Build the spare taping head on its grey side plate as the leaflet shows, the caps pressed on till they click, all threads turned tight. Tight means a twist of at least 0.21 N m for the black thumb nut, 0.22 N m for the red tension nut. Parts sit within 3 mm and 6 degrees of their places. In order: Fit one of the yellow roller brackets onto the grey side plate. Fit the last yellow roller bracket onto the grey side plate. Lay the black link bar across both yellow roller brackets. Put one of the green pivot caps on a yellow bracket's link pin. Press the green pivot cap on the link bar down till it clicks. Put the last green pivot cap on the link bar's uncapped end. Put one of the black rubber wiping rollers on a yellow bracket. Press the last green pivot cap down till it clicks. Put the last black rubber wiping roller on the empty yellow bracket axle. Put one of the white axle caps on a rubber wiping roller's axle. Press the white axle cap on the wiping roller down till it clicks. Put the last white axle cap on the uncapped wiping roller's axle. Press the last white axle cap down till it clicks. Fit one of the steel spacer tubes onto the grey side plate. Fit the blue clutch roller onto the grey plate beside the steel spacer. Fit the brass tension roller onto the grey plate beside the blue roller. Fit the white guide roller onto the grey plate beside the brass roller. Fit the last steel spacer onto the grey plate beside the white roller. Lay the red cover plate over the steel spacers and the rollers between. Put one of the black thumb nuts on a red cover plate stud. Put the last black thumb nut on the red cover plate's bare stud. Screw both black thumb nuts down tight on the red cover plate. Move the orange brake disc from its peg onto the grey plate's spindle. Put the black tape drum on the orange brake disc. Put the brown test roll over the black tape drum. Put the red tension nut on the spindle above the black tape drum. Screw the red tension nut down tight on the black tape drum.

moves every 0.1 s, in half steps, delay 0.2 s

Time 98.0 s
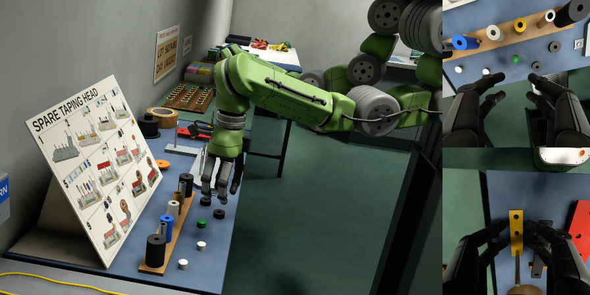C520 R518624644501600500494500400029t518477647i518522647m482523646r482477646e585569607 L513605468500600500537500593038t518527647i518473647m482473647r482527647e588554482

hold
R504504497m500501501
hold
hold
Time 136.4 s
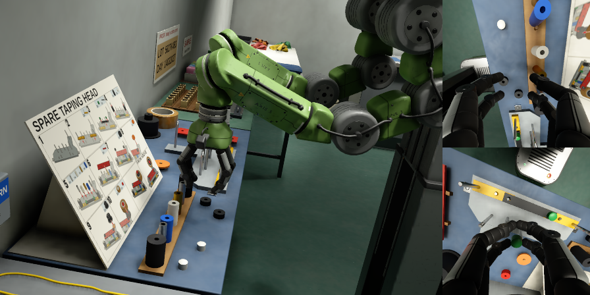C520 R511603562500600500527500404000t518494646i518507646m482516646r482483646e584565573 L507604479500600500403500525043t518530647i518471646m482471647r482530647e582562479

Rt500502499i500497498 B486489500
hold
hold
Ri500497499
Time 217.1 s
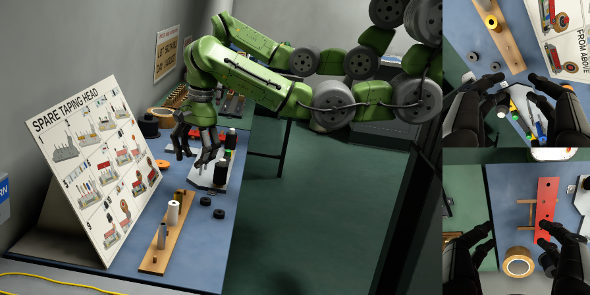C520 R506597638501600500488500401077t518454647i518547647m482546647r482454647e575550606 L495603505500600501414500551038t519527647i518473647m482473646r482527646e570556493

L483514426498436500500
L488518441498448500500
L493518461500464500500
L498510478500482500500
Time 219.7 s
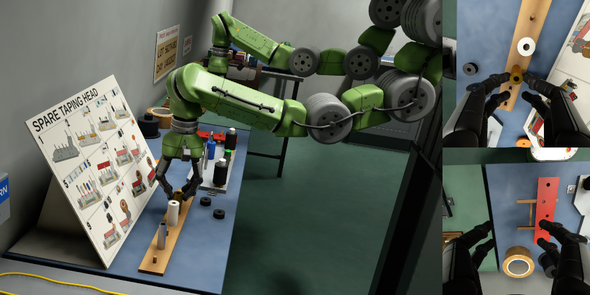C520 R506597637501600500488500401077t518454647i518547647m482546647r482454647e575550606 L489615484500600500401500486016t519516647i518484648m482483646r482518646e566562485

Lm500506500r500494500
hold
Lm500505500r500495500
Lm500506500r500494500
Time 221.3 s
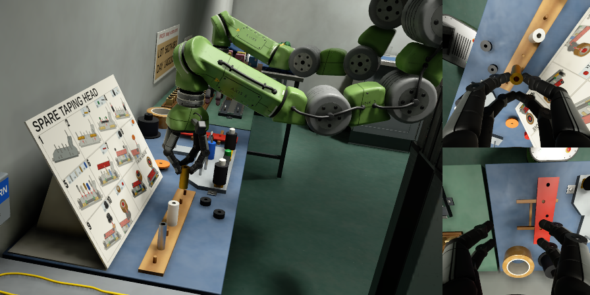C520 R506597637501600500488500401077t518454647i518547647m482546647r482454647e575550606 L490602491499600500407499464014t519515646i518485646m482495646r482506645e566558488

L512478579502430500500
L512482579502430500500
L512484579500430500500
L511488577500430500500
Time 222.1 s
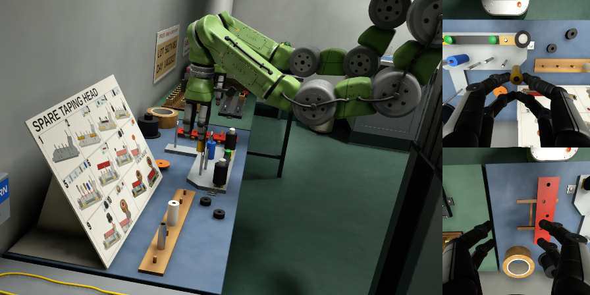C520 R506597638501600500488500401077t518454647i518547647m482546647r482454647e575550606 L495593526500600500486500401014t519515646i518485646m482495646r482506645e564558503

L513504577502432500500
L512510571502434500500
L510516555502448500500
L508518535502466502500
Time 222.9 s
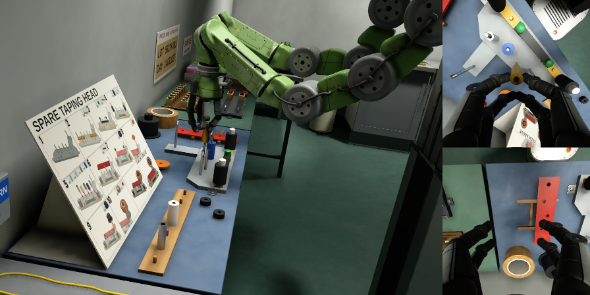C520 R506597638501600500488500401077t518454647i518547647m482546647r482454647e575550606 L498598553500600499562499421014t519515646i518485646m482495646r482506645e561561516

L502496498
hold
hold
hold
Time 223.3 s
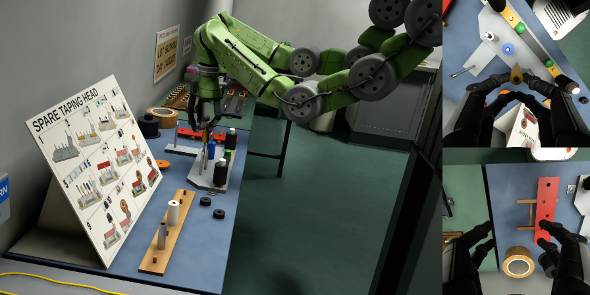C520 R506597638501600500488500401077t518454647i518547647m482546647r482454647e575550606 L498598553500600500562500421014t519515646i518485646m482495646r482506645e561561516

hold
hold
L503498495
L503498495
L503496495
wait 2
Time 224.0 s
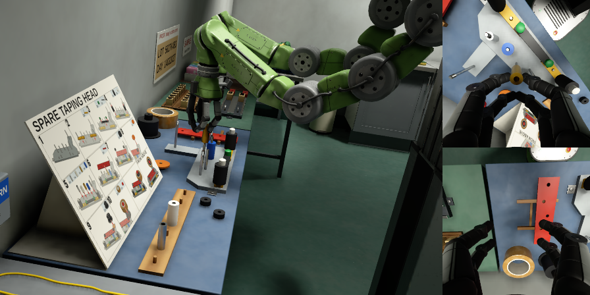C520 R506597638501600500488500401077t518454647i518547647m482546647r482454647e575550606 L498598552500600500562500421014t519515646i518485646m482495646r482506645e561561516

L502500498
L502502498
L502504498
L504504497
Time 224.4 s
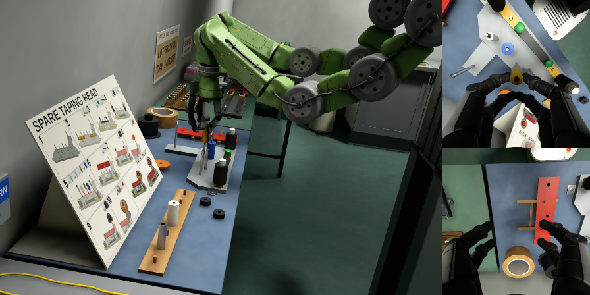C520 R506597638501600500488500401077t518454647i518547647m482546647r482454647e575550606 L498598552500600500562500421014t519515646i518485646m482495646r482506645e561561516

L503504495502500500500
L504506497
hold
hold
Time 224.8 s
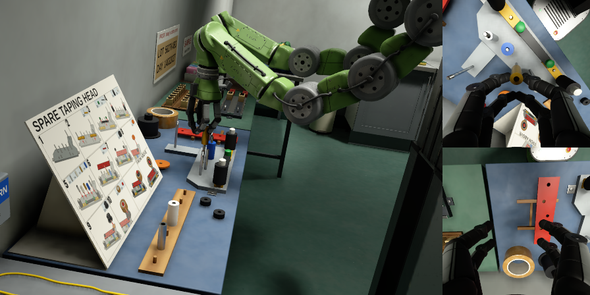C520 R506597638501600500488500401077t518454647i518547647m482546647r482454647e575550606 L498599552500600500562500421014t519515646i518485646m482495646r482506645e561562516

hold
hold
hold
L501516496
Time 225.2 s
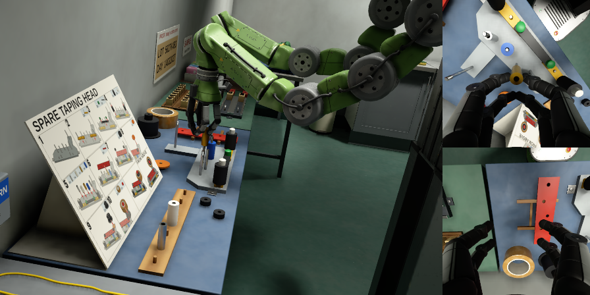C520 R506597638501600500488500401077t518454647i518547647m482546647r482454647e575550606 L498600552501600501562500421014t519515646i518485646m482495646r482506645e561562516

L501534496
L504546497
L504552499
L504544497
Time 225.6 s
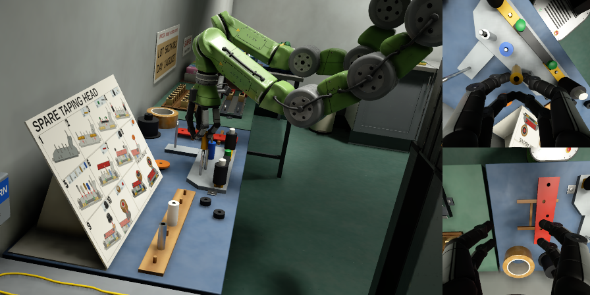C520 R506597638501600500488500401077t518454647i518547647m482546647r482454647e575550606 L498604552501600500562500421014t519515646i518485646m482495646r482506645e562564515

L504528497
L504514497
hold
hold
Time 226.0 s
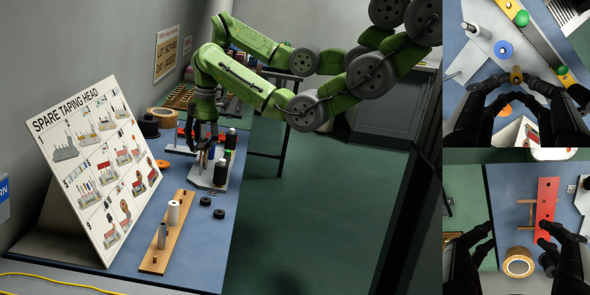C520 R506597638501600500488500401077t518454647i518547647m482546647r482454647e575550606 L498614552501600500562500421014t519515646i518485646m482495646r482506645e564566514

hold
L502498498500498500500t500494498i500508497m500507497r500493497
Lt500499500i500501500m500501500r500499500
Lt500501500i500499500m500499500r500501500
Lt500502500i500498500m500498500r500501500
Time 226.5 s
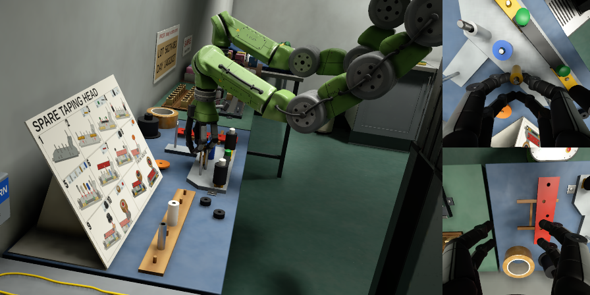C520 R506597638501600500488500401077t518454647i518547647m482546647r482454647e575550606 L498614552501600500562500422014t519515646i518485646m482495646r482506645e564566514

Lt500502499m500498499r500502499
L502494498t500503500i500498500m500498500r500502500
L504478497t500508500i500492500m500487500r500513500
L504460497500502500500t500513500i500487500m500480501r500519501
L503448491500504500500t500509500i500490500r500518501
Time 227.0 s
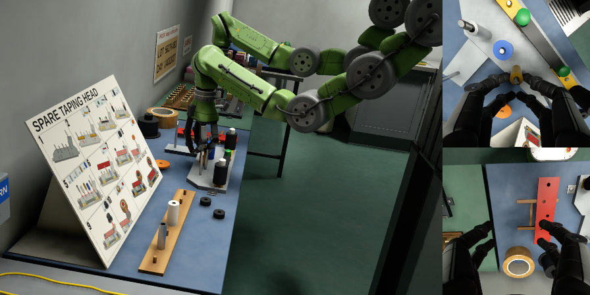C520 R506597638501600500488500401077t518454647i518547647m482546647r482454647e575550606 L498614552501600500562500422020t519518646i518482647m482492646r482508646e564566514

L499446482500508500500t500504500i500495500
L494460456500518500500
L492476432500528500500
L490486421500534498500m500499500
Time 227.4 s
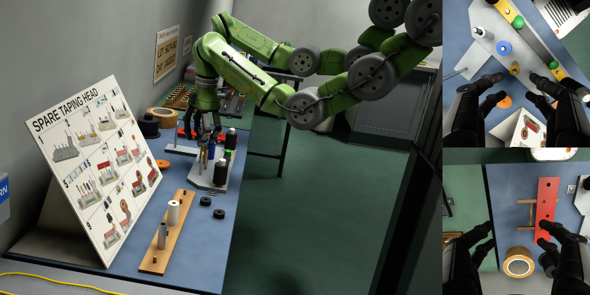C520 R506597638501600500488500401077t518454647i518547647m482546647r482454647e575550606 L498604551500600501560500420042t519529646i518471647m482473647r482526647e562564514

L489492417498536498500
L489494417498538500500
L490496419500538500500
L492498420500536500500
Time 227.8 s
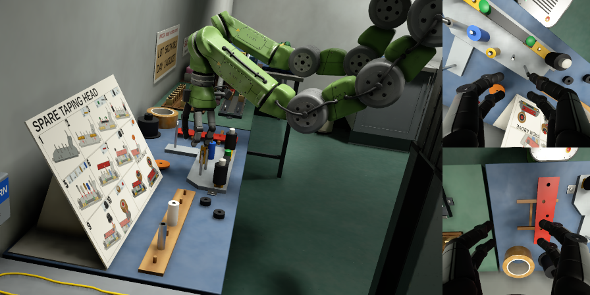C520 R506597638501600500488500401077t518454647i518547647m482546647r482454647e575550606 L496601537501600501542500409042t519529646i518471647m482472647r482528647e562565507

L492498418500536500500
L490500419498536500500
L490500419498536500500
L490502419500536500500
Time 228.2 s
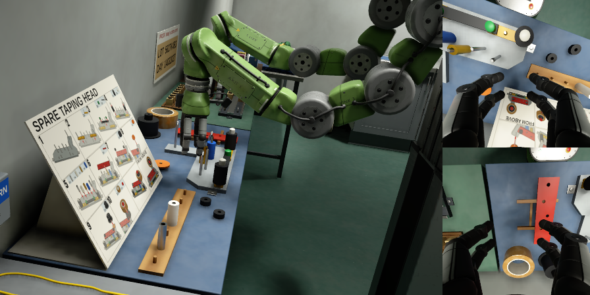C520 R506597638501600500488500401077t518454647i518547647m482546647r482454647e575550606 L493600517501600501512501401042t519529646i518471647m482472647r482528647e563564499

L490502419500536500500
L490504421498536502500
L490506421498536502500
L492508420500536500500
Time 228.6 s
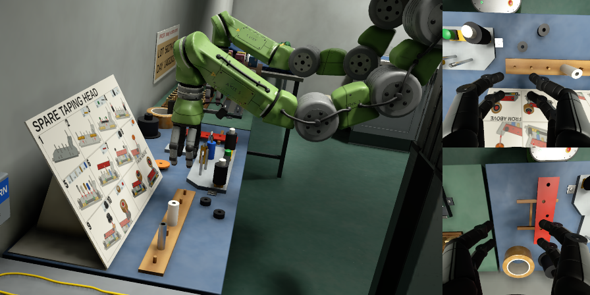C520 R506597638501600500488500401077t518454647i518547647m482546647r482454647e575550606 L490601502501600501488501401042t519529646i518471647m482472647r482528647e562563492

L490508421500536500500
L490514421500536502500
L491520424500534502500
L494522442498526500500
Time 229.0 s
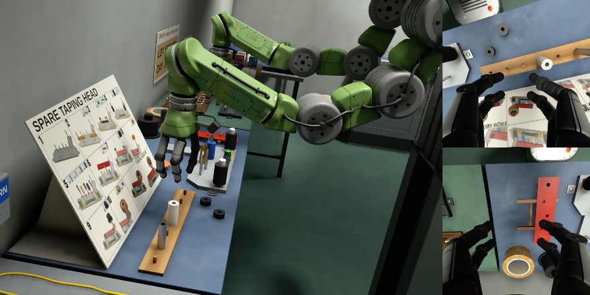C520 R506597637501600500488500401077t518454647i518547647m482546647r482454647e575550606 L487603483501600500458501409042t519529646i518471647m482472647r482528647e561562485

L497522462498516500500
L501512482
L501502496
hold
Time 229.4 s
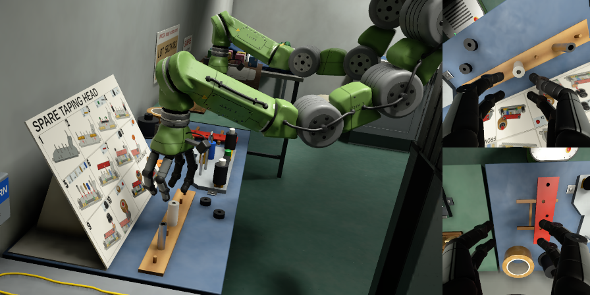C520 R506597637501600500488500401077t518454647i518547647m482546647r482454647e575550606 L485608470501600500441501419042t519529646i518471647m482472647r482528647e559562480

Le507468503
Le507468503
L504500499500502500500
hold
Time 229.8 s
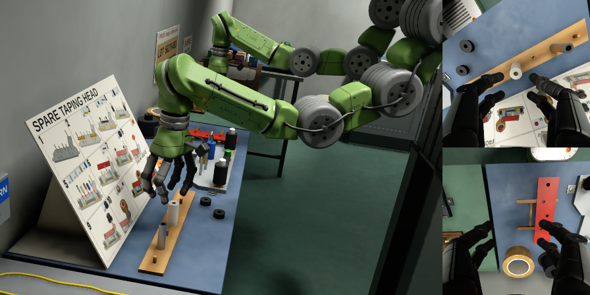C520 R506597637501600500488500401077t518454647i518547647m482546647r482454647e575550606 L485609469500600500441500420042t519529646i518471647m482472647r482528647e559563479

L502498500
L502498500t500498500i500503500m500503500r500497500
L502506502t500495500i500505500m500505500r500495500
L502516502i500505500m500505500r500495500
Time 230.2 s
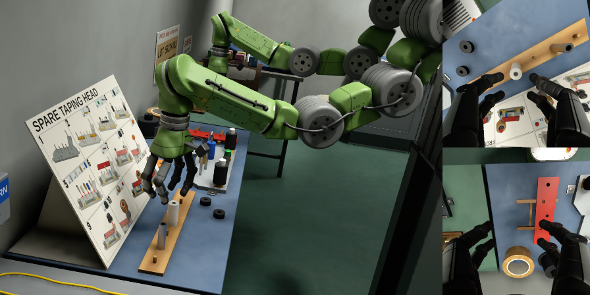C520 R506597637501600500488500401077t518454647i518547647m482546647r482454647e575550606 L485609469500600500440500420042t519529646i518471647m482472647r482528647e559563479

L502522502t500495500i500505500m500505500r500495500
L502522500t500495500i500505500m500505500r500495500
L504518499t500495500i500505500m500505500r500495500
L502510500t500495500i500505500m500505500r500495500
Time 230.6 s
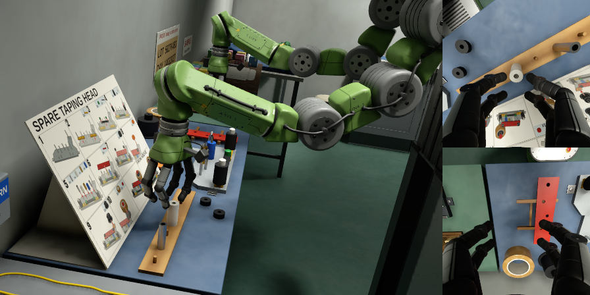C520 R506597637501600500488500401077t518454647i518547647m482546647r482454647e575550606 L485613469501600500440501420030t519523646i518477647m482477647r482523647e560564479

L502506500t500495500i500505500m500505500r500495500
Lt500495500i500505500m500505500r500495500
Lt500501500i500501500m500505500r500495500
Lt500501500m500505500r500495500
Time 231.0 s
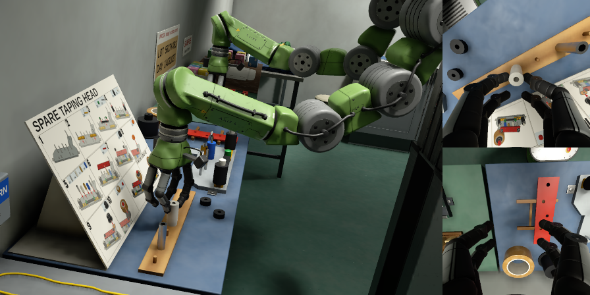C520 R506597637501600500488500401077t518454647i518547647m482546647r482454647e575550606 L485615469500600500440500420020t519518647i518482647m482483647r482517647e560565480

Li500500499m500505500r500495500
L504498499m500505500r500495500
Lm500505500r500494500
Lm500505500r500494500
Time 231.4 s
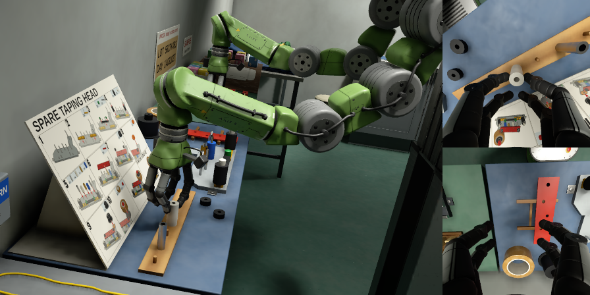C520 R506597637501600500488500401077t518454647i518547647m482546647r482454647e575550606 L485615469500600500440500420021t519519647i518481647m482488647r482511647e560565480

L502498500m500505500r500495500
Lt500494498i500507498m500506497r500494497
Lt500489497i500514496m500512494r500488494
Lt500487495i500518493m500516491r500484491
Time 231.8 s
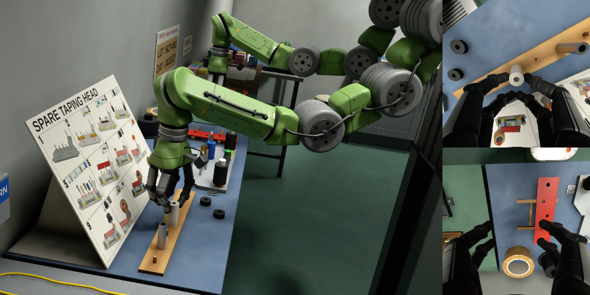C520 R506597637501600500488500401077t518454647i518547647m482546647r482454647e575550606 L485615469500600500440500420021t519519647i518481647m482493647r482506647e560565480

hold
Lt500488495i500518493
L502498502
L503498504
hold
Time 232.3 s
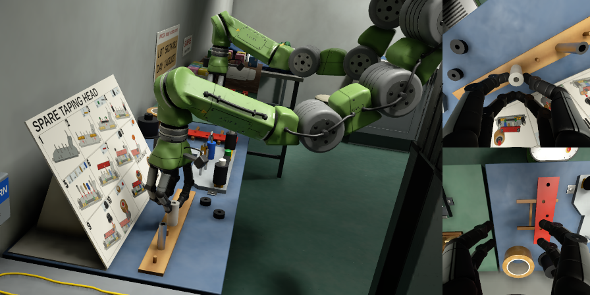C520 R506597637501600500488500401077t518454647i518547647m482546647r482454647e575550606 L485615469500600500440500420017t519516646i518483646m482494646r482505646e560565480

hold
hold
L502482500
L502464502
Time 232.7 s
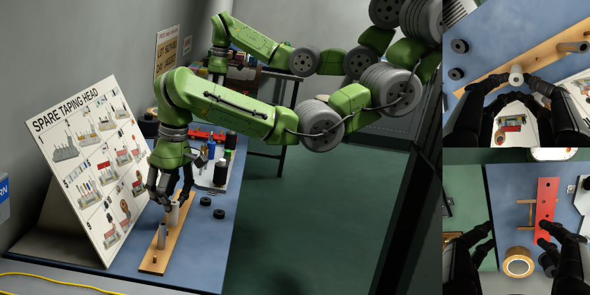C520 R506597637501600500488500401077t518454647i518547647m482546647r482454647e575550606 L485615470500600500440500420017t519516646i518483646m482494646r482505646e560565480

L507454517500512500500
L514450536500524500500
L520450557500538500500
L523456575500550500500
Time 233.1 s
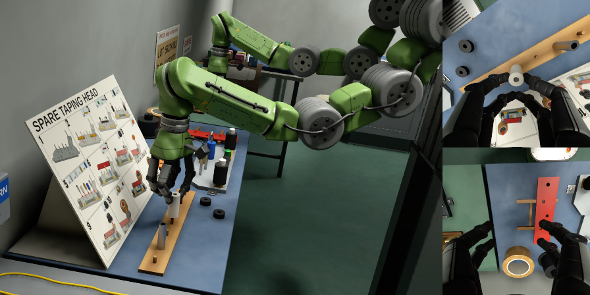C520 R506597637501600500488500401077t518454647i518547647m482546647r482454647e575550606 L485609471500600500437500422017t519516646i518483646m482494646r482505646e560563480

L524466581500556500500
L526472581500556498500
L526476579500554498500
L524478579500554500500
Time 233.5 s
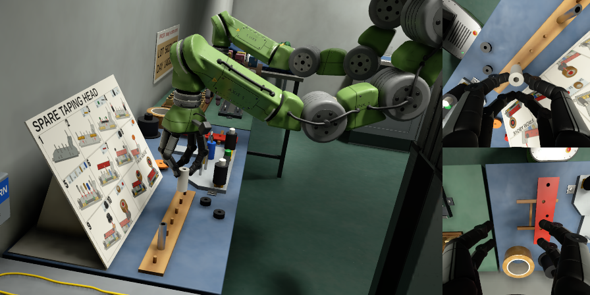C520 R506597637501600500488500401077t518454647i518547647m482546647r482454647e575550606 L489601484499600500417499444017t519516646i518483646m482494646r482505646e564561486

L526480579502556500500
L526482579502554500500
L526486579502554498500
L526488579500554498500
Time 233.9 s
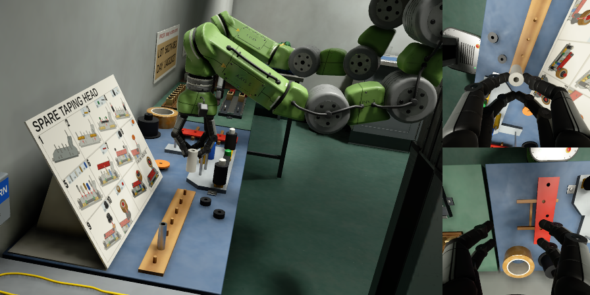C520 R506597638501600500488500401077t518454647i518547647m482546647r482454647e575550606 L495595504500600500401500488017t519516646i518483646m482494646r482505646e568558493

L526490579500554500500
L524492579502554500500
L526494579502556500500
L526498579502556500500
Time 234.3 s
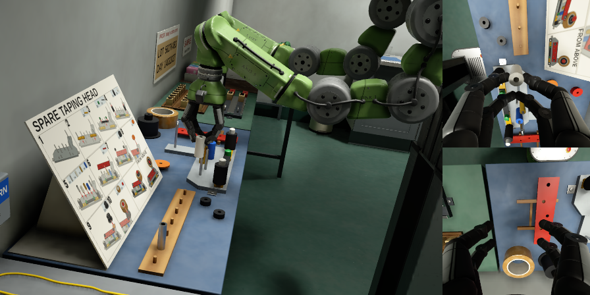C520 R506597638501600500488500401077t518454647i518547647m482546647r482454647e575550606 L500593521500600499404500529017t519516646i518483646m482494646r482505646e570555500

L526506577502552500500
L523512571502548502500
L517520552502536500500
L511524530500522500500
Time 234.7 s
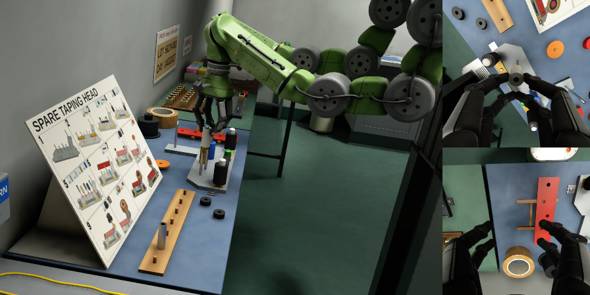C520 R506597638501600500488500401077t518454647i518547647m482546647r482454647e575550606 L505593539500600500424501565017t519516646i518483646m482494646r482505646e572553507

L506516511500510502500
hold
hold
hold
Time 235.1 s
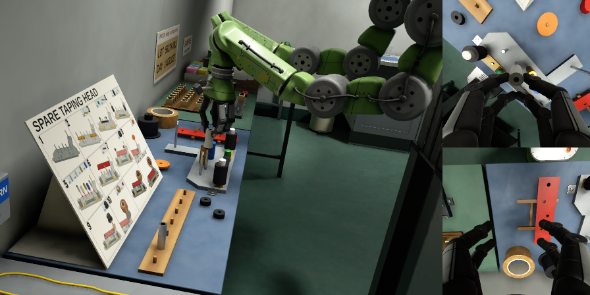C520 R506597638501600500488500401077t518454647i518547647m482546647r482454647e575550606 L508597547500600499438501579017t519516646i518483646m482494646r482505646e572555510

hold
hold
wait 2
L501498496
hold
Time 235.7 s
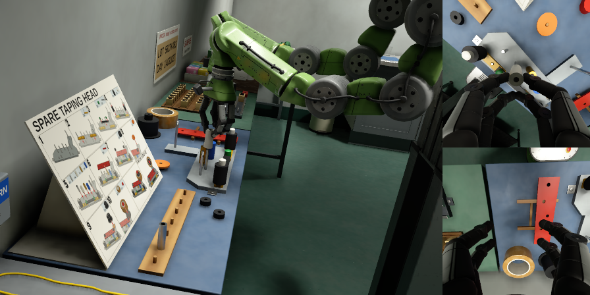C520 R506597638501600500488500401077t518454647i518547647m482546647r482454647e575550606 L508597547500600500438500579017t519516646i518483646m482494646r482505646e573555510

hold
hold
L501502496502500498500
L501504494501500496500
L501504494502500498500
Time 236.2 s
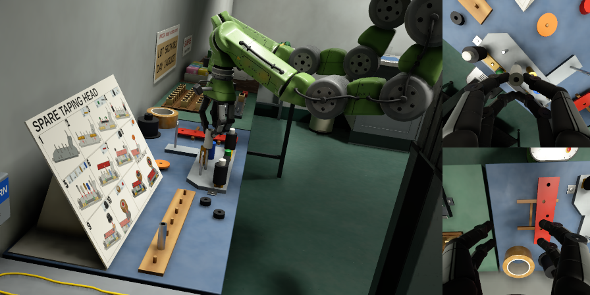C520 R506597638501600500488500401077t518454647i518547647m482546647r482454647e575550606 L508597547500600500438500579017t519516646i518483646m482494646r482505646e573555510

L501506496
L504506497
L504506497
L502506498
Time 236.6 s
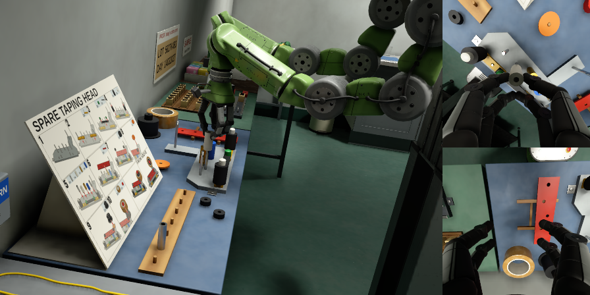C520 R506597638501600500488500401077t518454647i518547647m482546647r482454647e575550606 L508599546502600501438500579017t519516646i518483646m482494646r482505646e572555509

L502504498
hold
hold
hold
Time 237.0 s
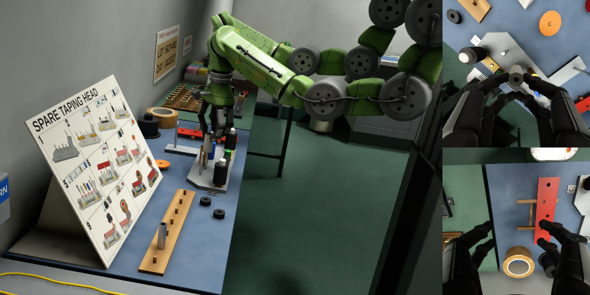C520 R506597638501600500488500401077t518454647i518547647m482546647r482454647e575550606 L508600546502600501438500579017t519516646i518483646m482494646r482505646e572556509

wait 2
L502518498
L502536498
L502548498
L502552498
L502544498
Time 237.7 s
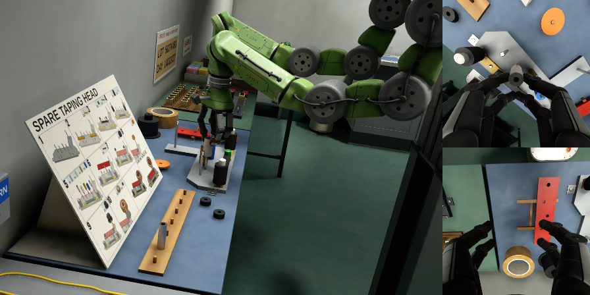C520 R506597638501600500488500401077t518454647i518547647m482546647r482454647e575550606 L508604546502600501438501579017t519516646i518483646m482494646r482505646e573558509

L502530498
L504514497
hold
L502500498
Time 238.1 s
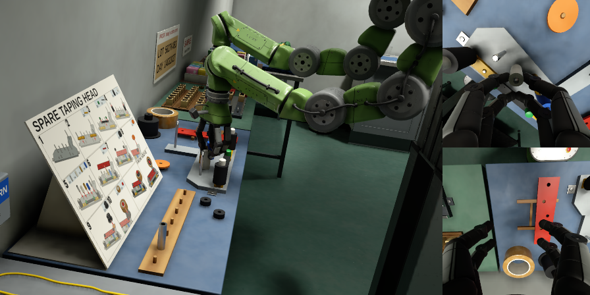C520 R506597638501600500488500401077t518454647i518547647m482546647r482454647e575550606 L508614547502600501438501579017t518516646i518483646m482494646r482505646e573563508

hold
R503500495 Lt500492497i500514495m500512494r500488494
R501508482 Lt500497499i500505498m500504498r500496498
R498520464 L501500496500498500500t500501500i500499500m500499500r500501500
R496540444 Lt500501500i500499500m500499500r500501500
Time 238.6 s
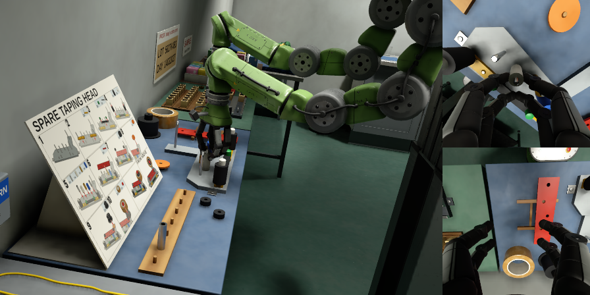C520 R506597637501600500488500401077t518454647i518547647m482546647r482454647e575550606 L508614547501600501438500579017t518516646i518483646m482494646r482505646e573563508

R494556430 Lt500502500i500498500m500498500r500502500
R495566428 Lt500502500i500498500m500498500r500502500
R497568434 L502494498t500506500i500494500m500493500r500507500
R497558450 L502476500t500509500i500492500m500485500r500516500
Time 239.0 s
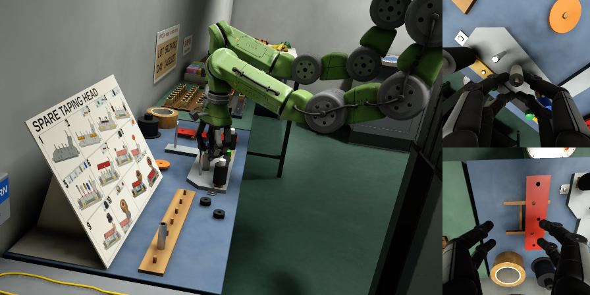C520 R505606627501600500488500401077t518454647i518547647m482546647r482454647e577556601 L508614546502600501437501578021t518518647i518481646m482492646r482507646e573563508

R498542468 L504456497500502500500t500506500i500494500m500486500r500515500
R502520486 L502446486500504500500t500502500i500498500m500489500
R503504495 L496444466500504500500t500498500i500501500
L491454435500506500500r500502500
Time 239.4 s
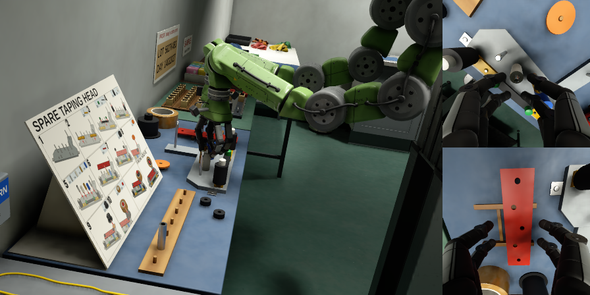C520 R504619616501600500488500401077t518454647i518547647m482546647r482454647e578562596 L508610546501600501438500578036t518526647i518474646m482481646r482519646e573561508

R502498498 L486468407500510500500
L485482391500512500500r500501500
L484488387500512500500
L483494389498512500500
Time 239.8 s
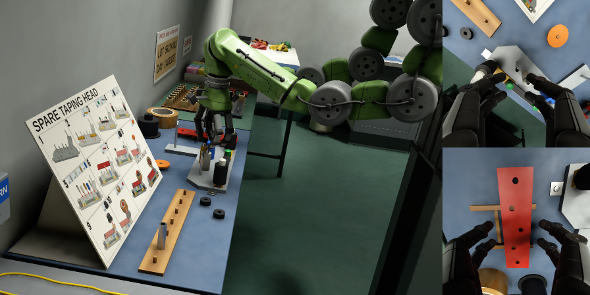C520 R504619616501600500488500401077t518454647i518547647m482546647r482454647e578563596 L505600533501600501442500581033t518524647i518475646m482476646r482524646e574557503

L483500389498512500500
L485502389498512500500
L485504389498512500500
L483506391498512500500
